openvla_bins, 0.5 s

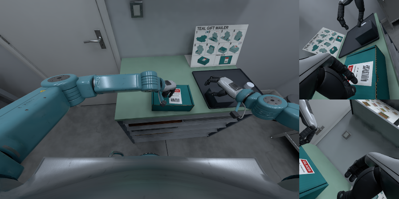R 315 -59 527, -23 3 97, -34 -94 -5, 34, tips 15 22 124, 21 72 125, 4 72 125. L 103 -23 561, 7 47 88, -78 58 -24, 1, tips 12 -38 121, 24 -52 126, 2 -56 126. Base. Head 0 56. Camera 582, 0 -56 -83

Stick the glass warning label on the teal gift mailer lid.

136 128 128 128 128 128 121 129 125 128 128 130 128 128 131 128 44 106 112 134 124 99 63 129 128 129 126 124 127 130 127 127 128 128 128 128 128
